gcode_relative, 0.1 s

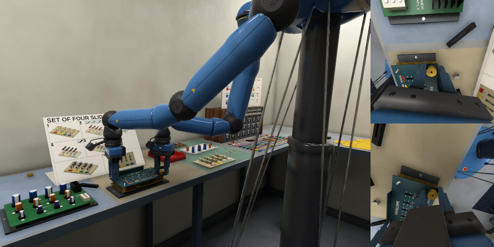R 433 -60 54, 0 0 -100, -99 16 0, 30. L 611 21 53, 0 0 -100, 60 -80 0, 30. Base. Camera 220 865 408, 13 -98 -15, -99 -13 2

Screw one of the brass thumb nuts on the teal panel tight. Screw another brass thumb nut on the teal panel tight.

T1 G91 G1 X0.0 Y0.0 Z0.0 A0.1 B-0.2 C12.1 S30.2
T2 G91 G1 X-0.3 Y0.0 Z0.6 A0.0 B0.0 C11.8 S30.2
